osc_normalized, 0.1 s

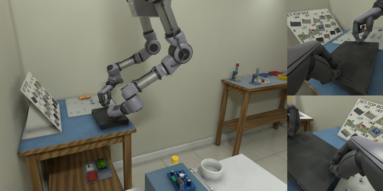R 241 -129 53, -6 37 -93, 82 54 17, 0, tips 15 41 123, 21 52 126, 5 46 122, -12 42 58, -28 39 53. L 185 58 53, 4 -48 -88, -90 36 -24, 0, tips 16 -42 122, 21 -52 126, 5 -45 121, -12 -41 59, -27 -39 53. Base. Camera 188 1105 566, -14 -93 -34, -99 15 1

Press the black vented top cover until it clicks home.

[-0.003, -0.003, -0.005, 0.000, 0.000, 0.000, 1.00, 0.000, 0.000, 0.000, 0.000, 0.000, 0.000, 0.000, 0.000, 0.000, 0.001, 0.001, 0.007, 0.003, -0.005, 0.010, 0.000, 0.000, 0.000, 0.000, 0.000, 0.000, 1.00, 0.009, 0.008, -0.005, 0.000, 0.000, 0.000, 0.000, 0.000, 0.000, 0.002, 0.002, 0.007, 0.000, 0.000, 0.000, 0.000, 0.000, 0.000]
